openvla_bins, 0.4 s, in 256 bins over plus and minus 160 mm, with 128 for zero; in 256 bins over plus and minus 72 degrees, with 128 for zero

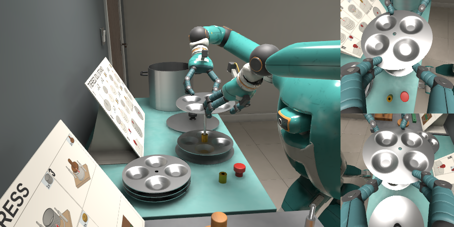R 113 -71 1004, 2 94 -35, -99 -3 -14, 63, tips 0 -41 146, 12 40 147, -12 39 147. L 151 -8 848, -28 48 83, 94 -2 33, 64, tips 0 41 146, 12 -40 147, -12 -40 147. Base. Camera 1356, -2 -93 -36

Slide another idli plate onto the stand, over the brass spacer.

129 140 133 128 128 128 127 128 128 128 128 128 127 128 128 128 129 140 132 128 128 128 127 128 128 128 128 128 128 128 128 128 128 128 128
